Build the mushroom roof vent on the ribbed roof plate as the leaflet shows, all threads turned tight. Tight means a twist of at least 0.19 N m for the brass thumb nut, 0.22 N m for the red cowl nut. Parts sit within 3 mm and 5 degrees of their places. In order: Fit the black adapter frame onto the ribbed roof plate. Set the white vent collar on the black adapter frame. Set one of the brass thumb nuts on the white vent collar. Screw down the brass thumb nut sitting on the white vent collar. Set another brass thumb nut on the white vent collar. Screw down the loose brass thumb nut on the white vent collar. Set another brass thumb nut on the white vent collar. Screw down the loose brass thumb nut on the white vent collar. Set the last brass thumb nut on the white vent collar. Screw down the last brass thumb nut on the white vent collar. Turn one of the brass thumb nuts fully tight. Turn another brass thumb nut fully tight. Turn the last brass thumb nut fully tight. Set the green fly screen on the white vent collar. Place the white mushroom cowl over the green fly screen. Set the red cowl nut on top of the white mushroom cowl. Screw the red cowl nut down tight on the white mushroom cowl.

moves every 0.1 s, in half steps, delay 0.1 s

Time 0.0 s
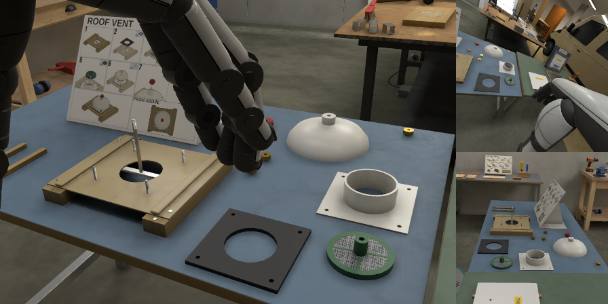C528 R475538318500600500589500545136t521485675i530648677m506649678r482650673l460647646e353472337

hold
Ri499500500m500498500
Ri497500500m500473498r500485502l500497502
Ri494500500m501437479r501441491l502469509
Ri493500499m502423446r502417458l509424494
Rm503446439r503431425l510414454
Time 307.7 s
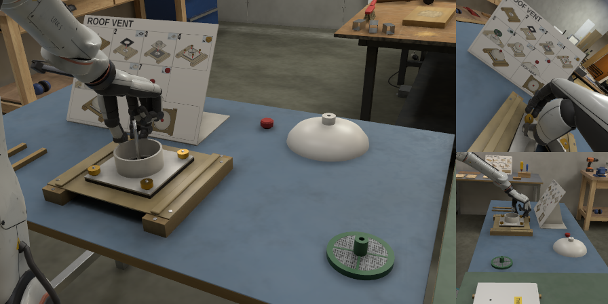C528 R440615486502600505546495589022t521545677i534589678m509588678r486558594l470556584e435505359

Rt500500499i500493499m500499499
Rt501508497i499495498m500496497r500500499
Rt502521493i498490496m499489495r500500496l500500497
R501498496t504533488i497485494m499484493
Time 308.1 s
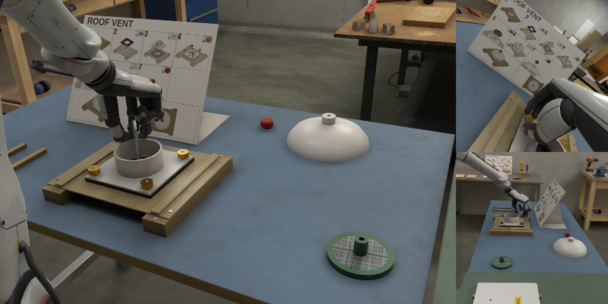C528 R440615486502600505546495589017t521546676i534584679m509585678r486558594l470556584e435505359

R501496496500502500500t503527490i497487495m499486494r500500496l501501496
R501496496500516500500t503526491m499487494r499500496l501501496
R501496498500530500500t503529490i497485495m499485494r499500496
R501496498500538500500t503527490i497486495r500501496l500501497
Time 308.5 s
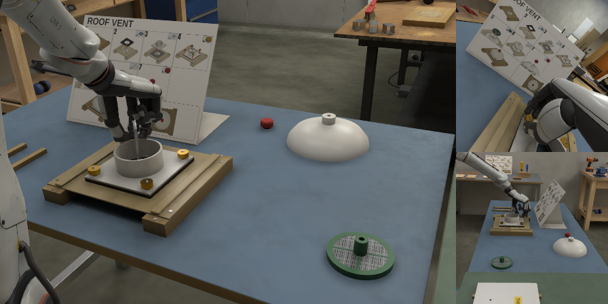C528 R440615486502600505550495587014t521549676i534583678m509584678r486557588l470557580e434505360

R501498498501540498500t503524492i497488496m500487495r500501496l500501497
R501498498501540498500t503523492i497488496r500501496l500501497
R503498497500538500500m499487494r500501496l500501497
R503498497498538499500l500501497
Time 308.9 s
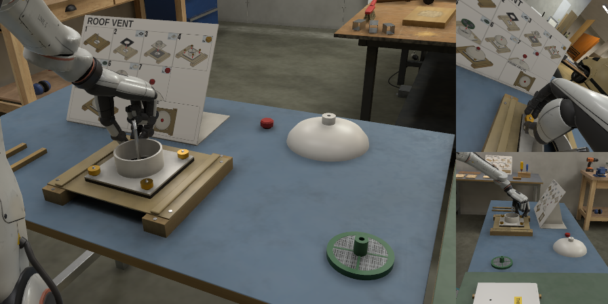C528 R440615486503600505572494569014t520549676i534583678m509585679r486558583l469558575e431508364

R501498496498540499500t505526491m499485493r499502498
R501498496498538499500t506529489i497486494m499484492r499502498
R501498496498538499500t507532488i497485494m499481491
R501498496500538500500t508531489m499482492r500502499
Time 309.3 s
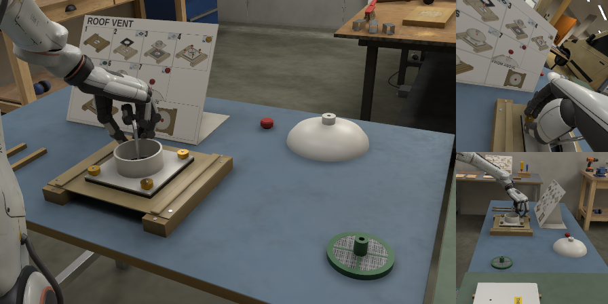C528 R440615486504600503589495546013t519549676i534582678m509585678r486560580l469559573e428512371

R501496498500538500500t508527490i497487495m500486494r500501499
R502496499498540499500t509528490i496487495
R502498499498536499500t510531488i496485494m499483492
R501498496500522500500t510533487
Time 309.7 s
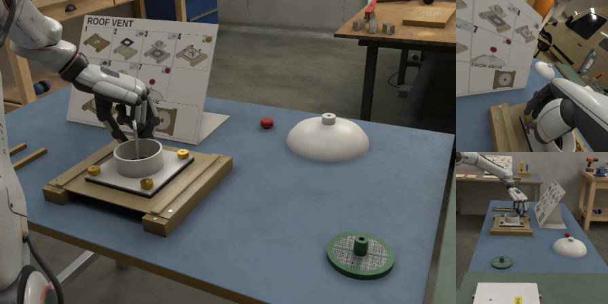C528 R440615486505600502598495518011t518550676i535581677m509584678r486561579l469559572e426517379

Rt511533487i496485494m499482491
hold
hold
R503498497498514499500t512532487
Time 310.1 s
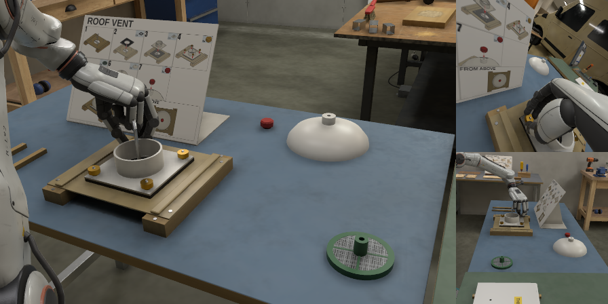C528 R440615486505600502599495509011t517550676i535581677m509584678r486561579l469559572e425520381

R503498497500528500500
R501498496500534500500
R501498496499530502500t513533487i495484494
R501498496499520502500
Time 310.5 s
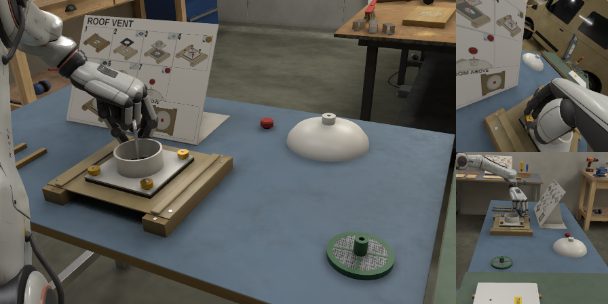C528 R440615486505600501600495493011t517550675i535581677m509584678r486561579l469559572e424524386

Rt514533487
hold
Rt515533487
R501498498500500500500
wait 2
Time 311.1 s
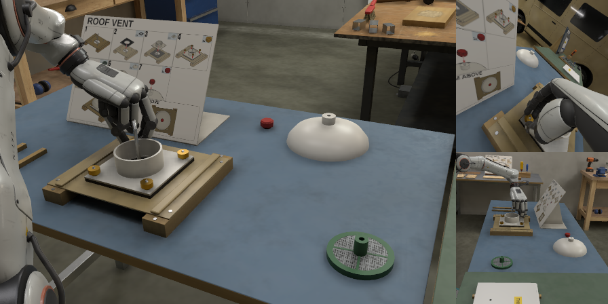C528 R440615486505600500599495485011t518550676i534581678m509584678r486561579l469559572e424526388

Rt516533486
Rt513528489i497486494m498484492
Rt505512496i498494498m499493497
Rt499500500i500501500m501500500
Rt499499500m501501500
Rt500499500i500502500m501501500
R501498496t500499500i500502500m500502500
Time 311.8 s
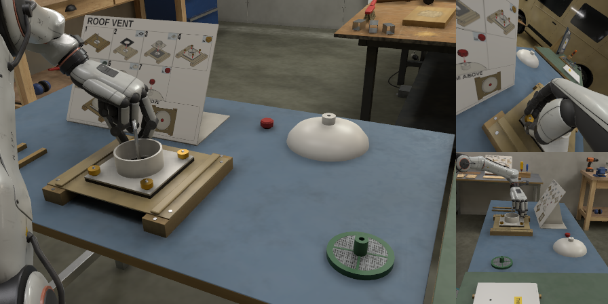C528 R440615486505600500599495485015t518548676i535583678m509586678r486561579l469559572e424526388

Rt500499500
R501496496t501493500i499508500m500507499r500498503l501498503
R501492496500502500500t503490500i500511499m500507499r500499505l500499505
R501488496t503493501i499510500r501496507l501496506
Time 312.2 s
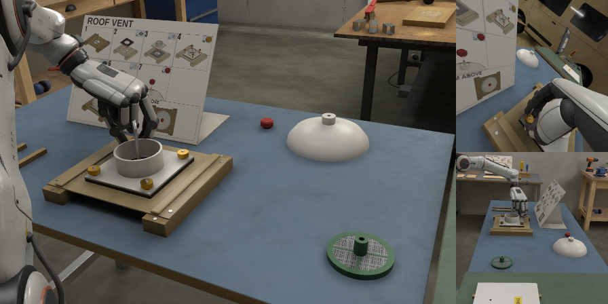C528 R440615486505600500599495485021t518546676i535587678m509589678r486560580l469559573e424526388

R501486498i500503500r500498508l501498507
R501488496r500500505l500500505
R501488496r499500506l500501504
Rr500500503
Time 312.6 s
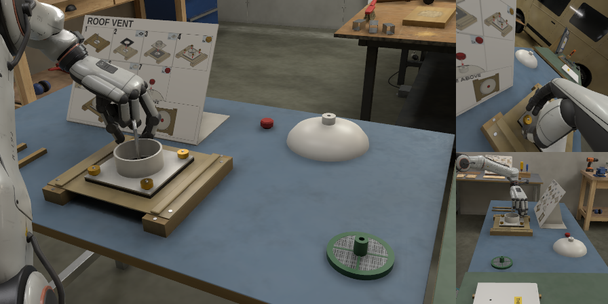C528 R440612486505600500599495484035t521538677i534595678m510595677r486558589l469556581e424526388

Rr500500503l501500502
Rr500500502l501499501
Rl501499501
R501496498
R502474494500498500500
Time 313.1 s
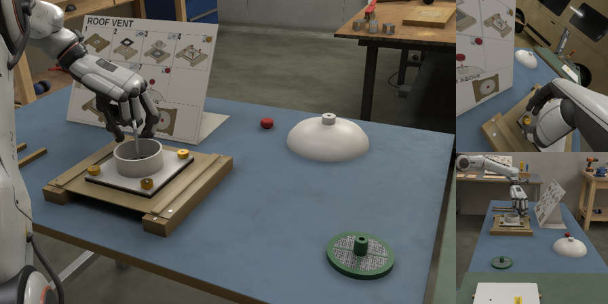C528 R440612486505600500599495484035t521538677i534594678m509595677r486557594l470555584e424526388

R503446490500494500500
R507422477499484502500
R510416463499472502500
R516416452499466502500
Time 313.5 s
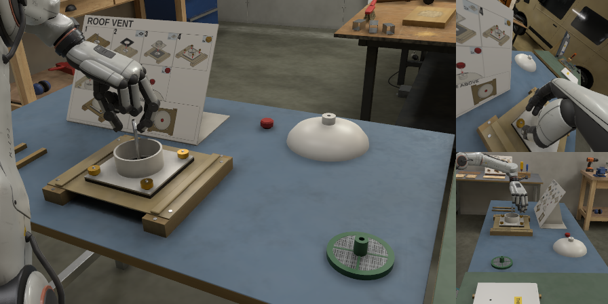C528 R441602484504600500599496490035t521538677i534594678m509595677r486557594l470555584e425521383

R518420445499466502500
R520430437499466502500
R522440429499466502500
R523466419499466502500
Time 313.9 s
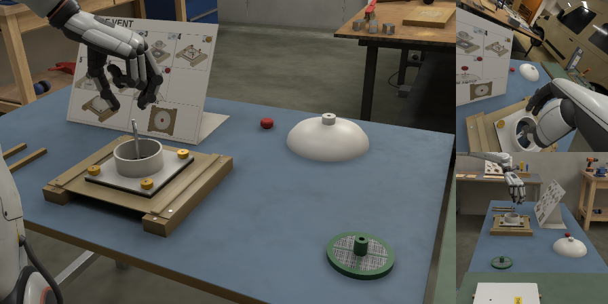C528 R445586473503600501599497516035t521538677i534594678m509595677r486557594l470555584e430506362

R524496415499466502500
R525530418499466502500
R522552429499466502500
R520568437498466501500
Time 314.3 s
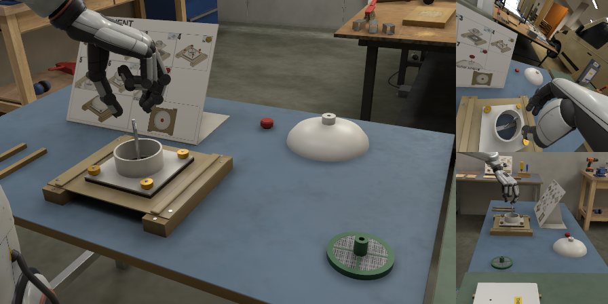C528 R450584456501600501591499542035t521538677i534594678m509595677r486557594l470555584e435499337

R516572444498466499500
R514574452499468502500
R511570462499472502500
R509558476500480500500
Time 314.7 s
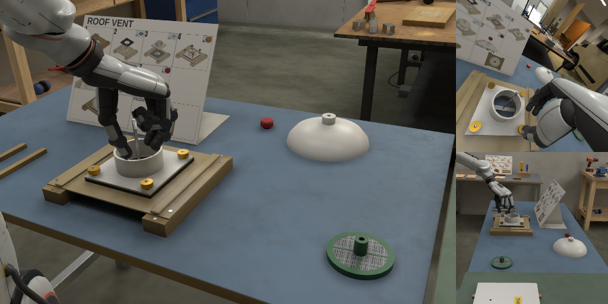C528 R453600444500600500577500564035t521538677i534594678m509595677r486557594l470555584e437498323

R505542489500490500500
R501522496
R501508498
hold
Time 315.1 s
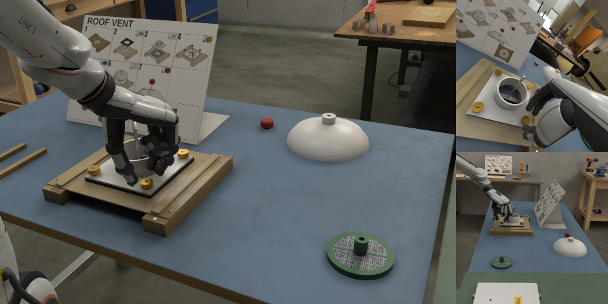C528 R454610441500600500570500571035t521538677i534594678m509595677r486557594l470555584e437498323

hold
hold
R500510500
R500520500
R500524500502500501500
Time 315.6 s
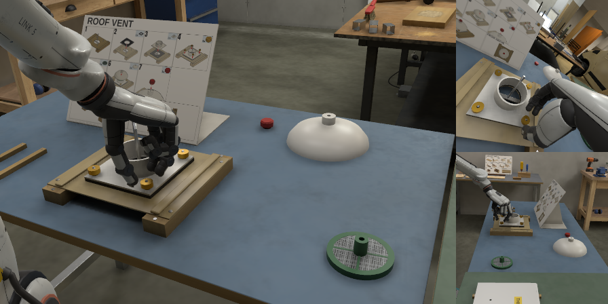C528 R454611441500600500571500571035t521538677i534594678m509595677r486557594l470555584e437498323

R502518499
hold
hold
R500498500
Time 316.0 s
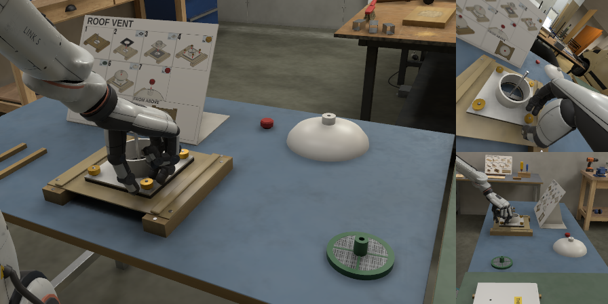C528 R454615441499600500571500571035t521538677i534594678m509595677r486557594l470555584e437498325

Rt501504500i500499501m499498501
Rt501506500i500497501m499496501
Rt500506500i500495500m500495500
Rt500505500i500493500m500494500
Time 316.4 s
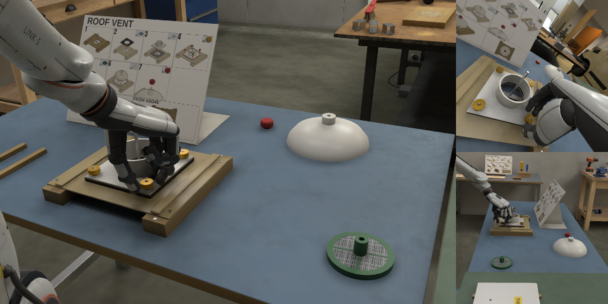C528 R454615441500600501571500571028t521543677i534592679m509592678r486557594l470555584e437498325

Rt500505500i500494500m500494500
Rt500505500i499494500m500495500
Rt500501500i499493500m500494500
Rt500502499i500498499m500498499
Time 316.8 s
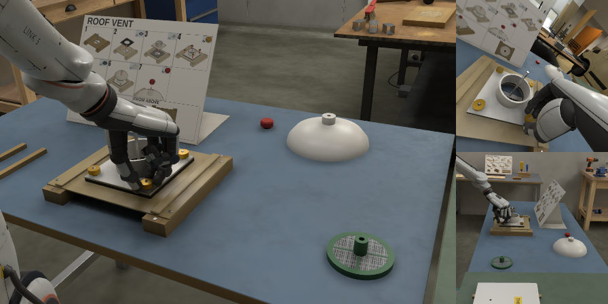C528 R454615441500600501571500571018t521547677i534586679m509586679r486557594l470555584e437498325

Rt501515495i499493497m500493496r500500498l500501498
Rt503529490i498488495m499488494r500500496l501500496
R501498498500504500500t504537485i497483493m499484492r500500496l501501496
R501498498500516500500r500500496l501501496
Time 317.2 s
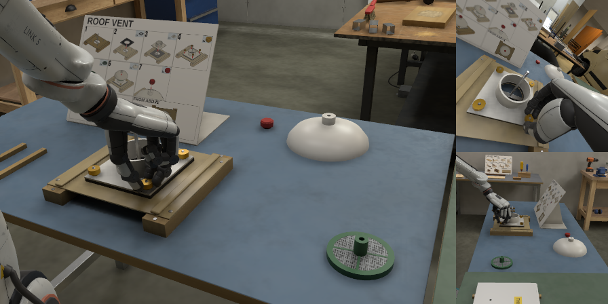C528 R454615441500600501571500571014t521549676i534584678m509584678r486557591l470556582e437498325

R502498501500530500500m499484492r500500496l501501496
R502498501500538500500i496484494r500500496
R502498499500540500500t505534486r500501496l500501497
R502498499498540499500r500501496l500501497
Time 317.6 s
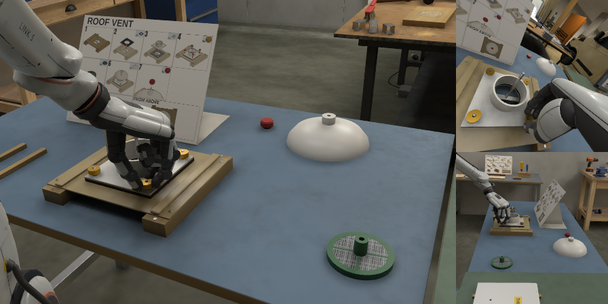C528 R454615441499600501585500553012t520550676i534583677m508584677r486557586l470557577e437498330

R502498499498540499500
R502498499500540500500r499501496l500501497
R503498497500538500500
R503498497498540499500
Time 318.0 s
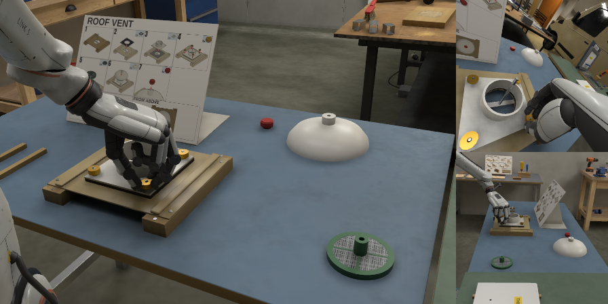C528 R454615442500600501596500527012t519550676i534582677m508585677r486558582l469558574e435499338

R503498497498540501500t508534486m500483492r500502498l500501499
R504498495498540501500
R504498495498540499500
R502498494498542499500t511535486m498481491r499502499
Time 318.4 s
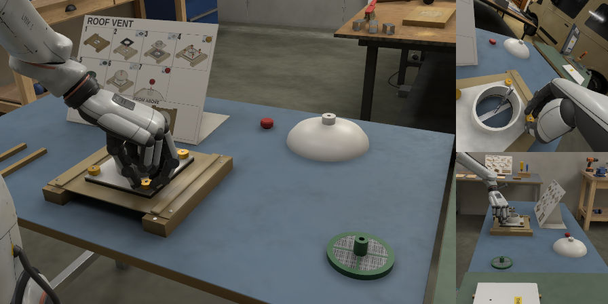C528 R454615442500600501600500499013t517550676i534582677m510586678r486560579l469560572e434501346

R502498494500540500500
R502498492499524502500
R503498490498510501500
hold
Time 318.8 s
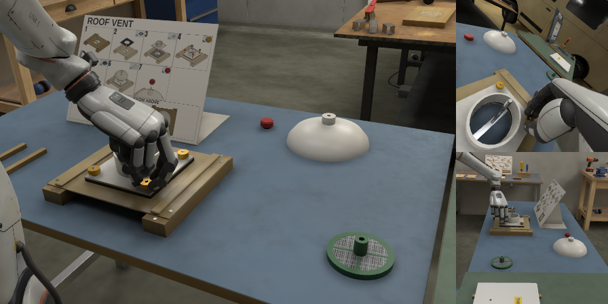C528 R454615442499600501597501478012t520550676i534581677m508586678r485561579l469560572e433503353

hold
R502500494500514500500
R502500494500528500500
R502500494498534499500
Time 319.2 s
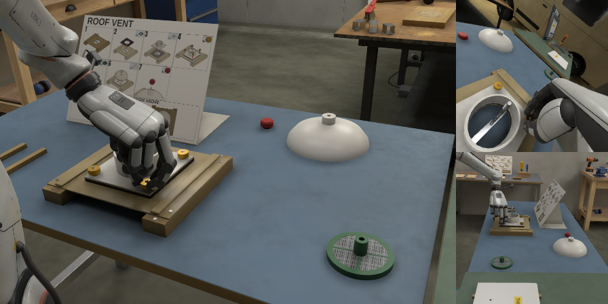C528 R454615442500600501596501471011t520550676i534581677m508584677r485561579l469560572e433503354

R502500494498532499500
R502500492500520500500
R500500492499508502500
Rt512534486
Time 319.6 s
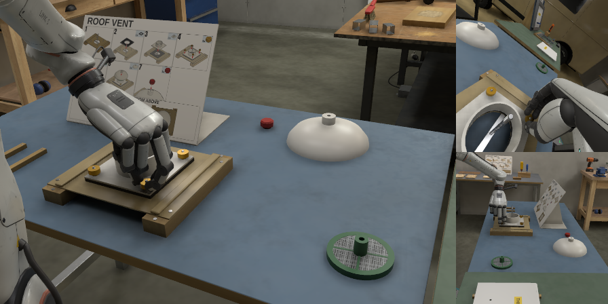C528 R454615442500600501589501455011t518551676i534580677m508585677r485561579l469560572e433505360

hold
R501498498500500500500
hold
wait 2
Rt511529489i497488496m500484493
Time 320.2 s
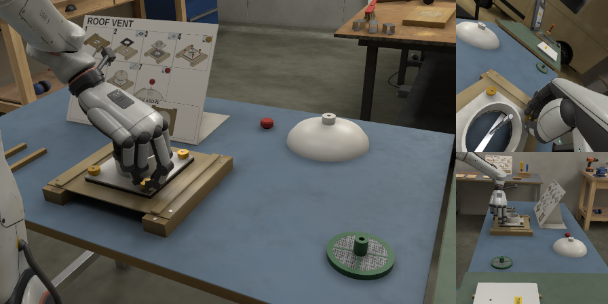C528 R454615442499600501590501456011t519551676i534581677m508585678r485561579l469560572e433505360

Rt505512496i499495498m500493497
Rt500499500i500500499m499500500
Rt500499500i500501500m500501500
Rt500499500i499502500m500501500
Rt501499500
Ri500501500m500501500r501500500l499500500
R502498494t502492500i500508500m500508499r501498503l500498503
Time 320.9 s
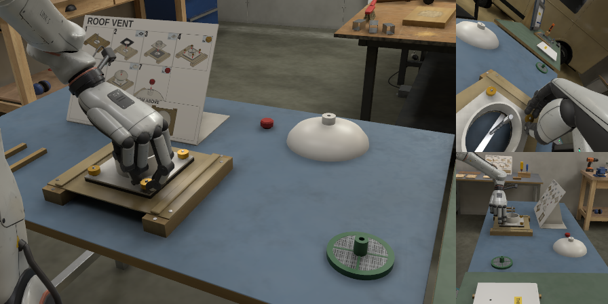C528 R454615442500600501589501455016t518548676i534584677m508588678r485561579l469560572e433505360

R500496492500502500500t503489500i500512500m501510499r501498505l500498505
R502492494t502491501i499512501m501507500r500496506l501497508
R501488496t501497501i499504501m501500501r499498508l501499504
R501486498r499499505l502497505
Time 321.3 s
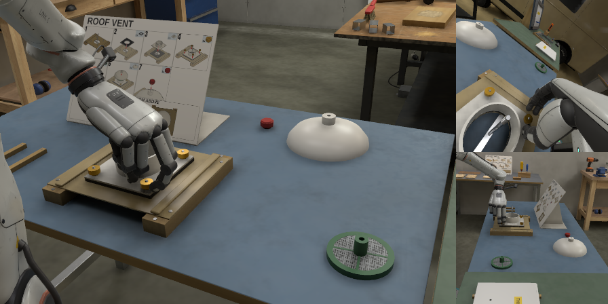C528 R454614442500600501589501455037t521538676i534596678m508597678r486558585l468557579e433505359

R501488498t501501500i500498500r500500503l502498504
Rr500500503
Rr500500503
Rr500500503l500501502
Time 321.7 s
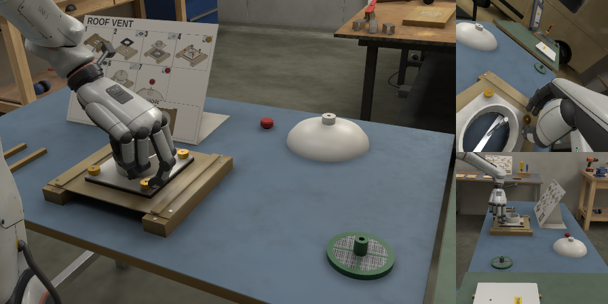C528 R454612441500600501589501455034t521539677i534595678m509594678r486557591l470554583e433505358

Rr500500503
Rr500500502
R501498498500488500500
R501498498500472500500
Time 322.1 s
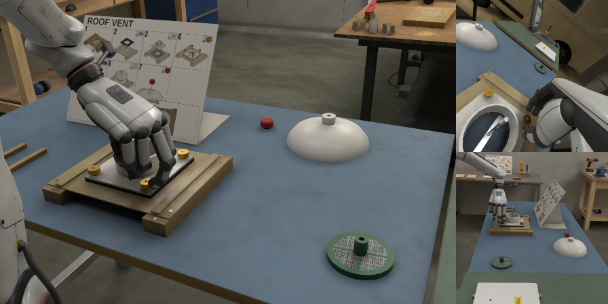C528 R454612442500600501589501455034t521539677i534595678m509594678r486557594l470555585e433505358

R501496496500464500500
R501498496500464500500
R501498498500464500500
R501498498500464500500
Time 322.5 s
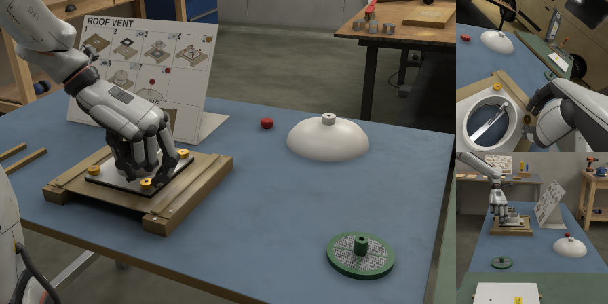C528 R454612441499600500598501480034t521539677i534595678m509594678r486557594l470555585e433503352

R501496496502464501500
R501498496502464501500
R501498496502464501500
R502498499500464500500
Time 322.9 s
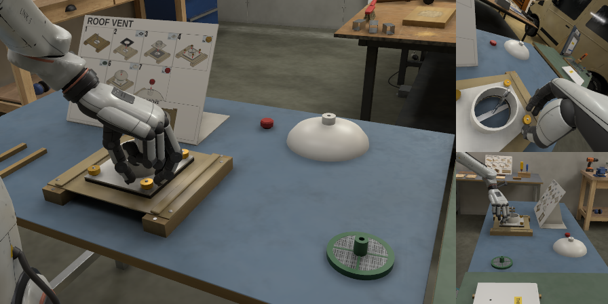C528 R454612441499600500600501508034t521539677i534595678m509594678r486557594l470555585e434500344

R502498499500464500500
R501498498502464501500
R501498496502462501500
R501496496502464501500
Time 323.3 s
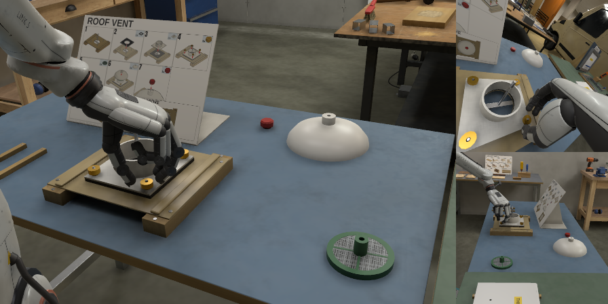C528 R454612441499600500594501535034t521539677i534595678m509594678r486557594l470555585e436499336

R502498499502464501500
R501498498502464501500
R501498496502464501500
R502498499502464501500
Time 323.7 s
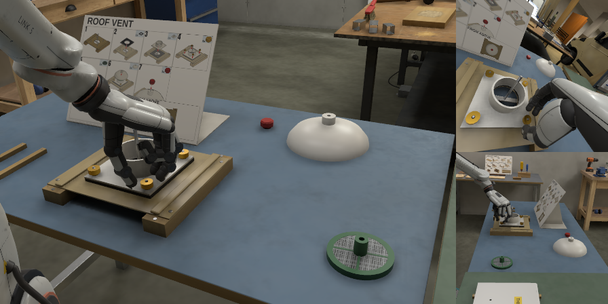C528 R454612441499600500580501560034t521539677i534595678m509594678r486557594l470555585e437498328

R502498499502476501500
hold
hold
hold
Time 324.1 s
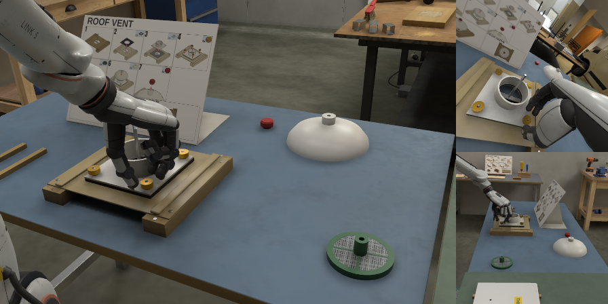C528 R454612441499600500571500571034t521539677i534595678m509594678r486557594l470555585e437498324

R501510498
R501520498500500500500t500502500i500497500m500496500
R501518498t500505500i500495500m500494500
Ri500495500m500494500
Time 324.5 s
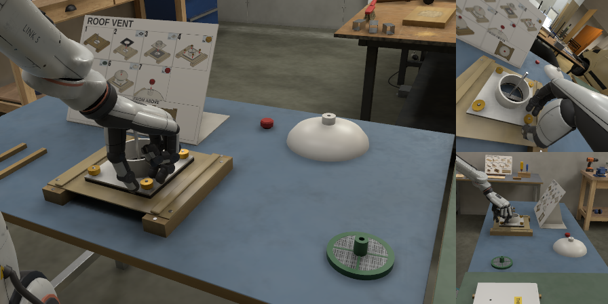C528 R454615441499600500571500571031t521540677i534593678m509592678r486557594l470555585e437498325

Rt500504500i500495500m500494500
Rt500504500i500495500m500494500
Rt500504500i500495500m500494499
Rt500504500i500495500m500500499
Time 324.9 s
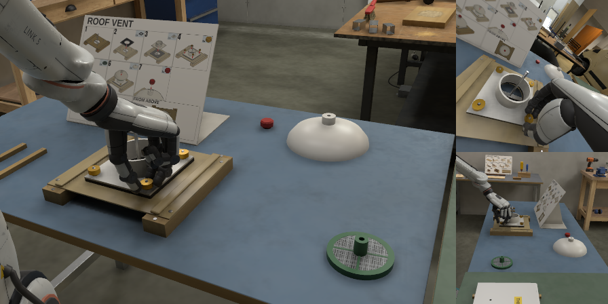C528 R454615441499600500571500570019t522546677i534586678m509586679r486557594l470555585e437498325

Rt500499500i500494500
Rt501512497i499494498m500492497r500500498l500500498
Rt502523493i498490496m499486495r500500496l501500496
R501500498500502500500t503529489i497487494m499484493r500500496l501501496
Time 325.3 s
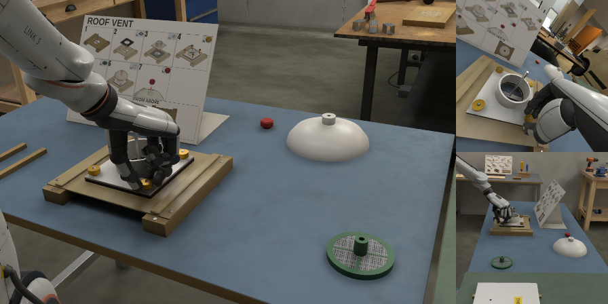C528 R454615441499600500571500570016t522547677i534584678m509585678r486557593l469555584e437498325

R501498498500514500500t502526490i497488495m499486494r500500496l502501496
R501498498500526500500t502525491r500500496l501501496
R501498498500532500500t502528490i497486495m500485494r500500496
R502498499500534500500t504530488i497485494m500483492r500501496l500501497
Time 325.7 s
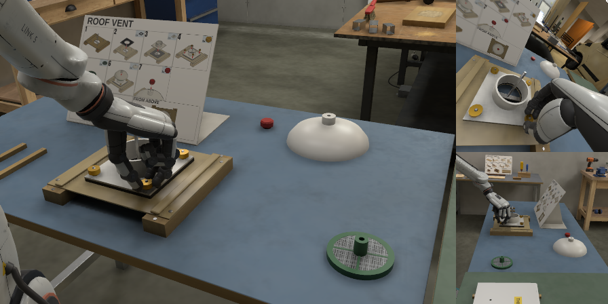C528 R454615441499600501580500561013t521549676i534583678m508584678r486557587l470557578e437498327

R502498499498534499500t505532487i497484494r500501496l500501497
R502498499498534499500t505526491i497488496m499485494r500501496l500501497
R502498499498534499500t506524491i497490496m498486494r499501496l500501497
R501498496500534500500t508527490i497489496m498484493
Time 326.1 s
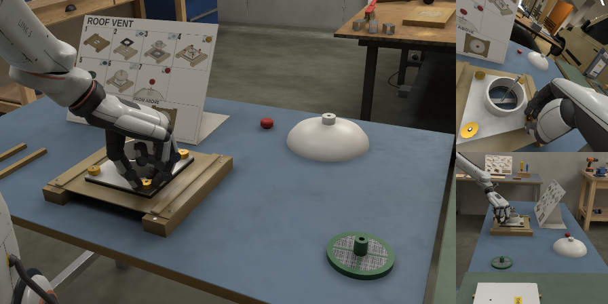C528 R454615442500600501592500539012t517550676i534582677m509584678r486558582l470558574e436499334

R503498497500534500500t510531488i497487495m499483492r499502498l500501498
R503498497498532499500t511532487i497486494m500482491l500501499
R504498495498522501500t512532487r500502499
Rt513532487i497487495r500502499
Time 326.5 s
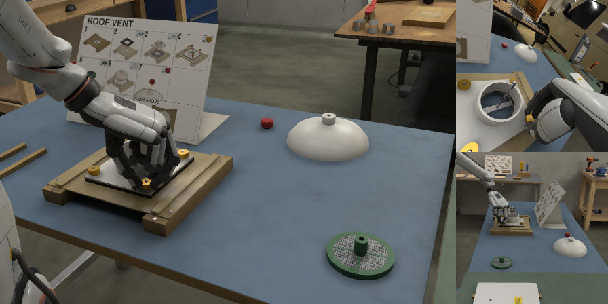C528 R454615442500600500599500517011t515550675i534581677m509585678r486560580l469559572e435500341

R502498494
Rt515532487m498481491
R502498494500504500500
R503498497500516500500
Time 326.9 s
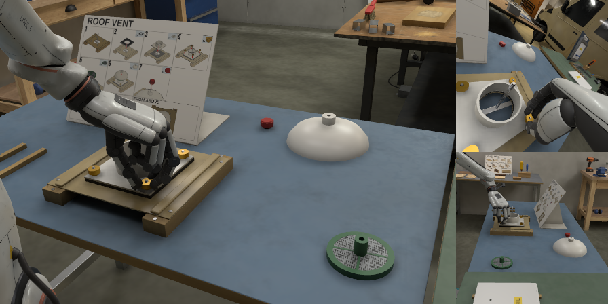C528 R454615442499600500599501515011t516551675i535581677m510585678r486561579l469559572e435500342

R503498497500528500500
R503500497500522500500t516532487i496486494
hold
hold
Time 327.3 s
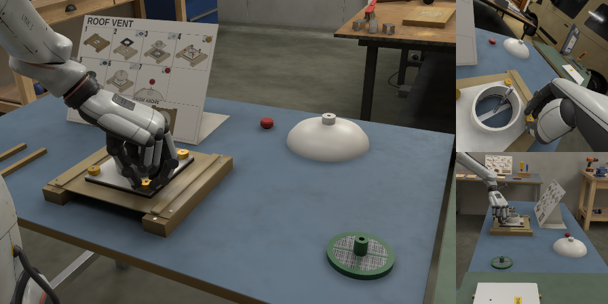C528 R454615442500600501600500502011t516550675i535581677m509585678r486561579l469559572e434501346

R504498495500518500500
R504498495500532500500t518532487
R501500496498524501500
hold
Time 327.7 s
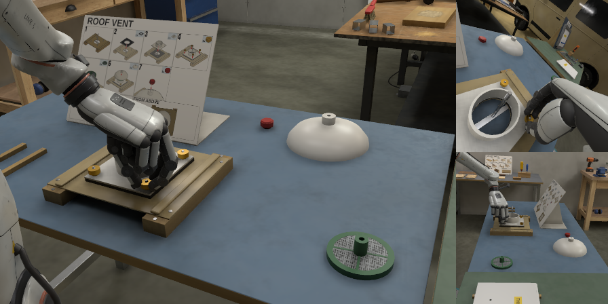C528 R454615442500600501599500490011t516550675i535581677m509585678r486561579l469559572e434502349

R502498494500504500500
Rt519533486m498480490
hold
R501498498500500500500
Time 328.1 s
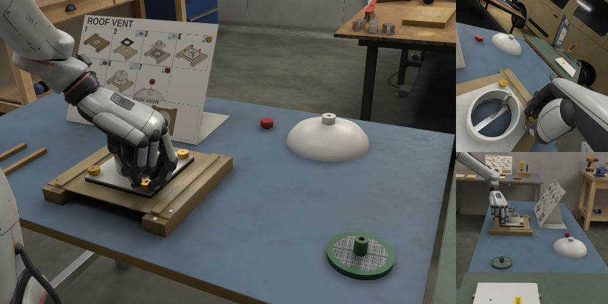C528 R454615442500600501599500488011t518550675i535581677m508585678r486561579l469559572e433502350

hold
Ri495484494
hold
Rt515527490i496486495m500483492
Rt507512497i498494498m500493497
